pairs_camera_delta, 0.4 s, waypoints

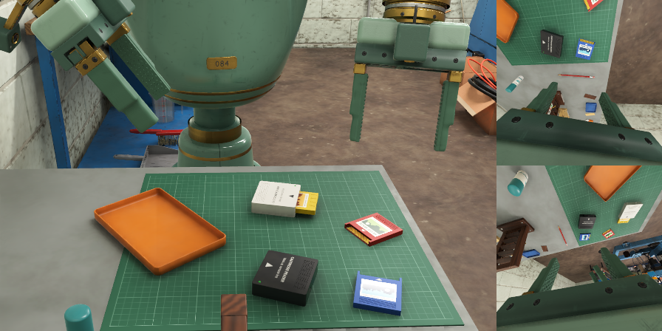R -99 -66 541, 57 73 37, 0 -46 89, 79. L 164 -33 588, -10 99 12, 97 13 -23, 79. Camera 1254, 1 -89 -45

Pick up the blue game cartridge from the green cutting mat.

R: position x=-1 y=+89 z=+44 rotation rx=+0.1 ry=-0.1 rz=+0.0 | L: position x=+0 y=+86 z=+43
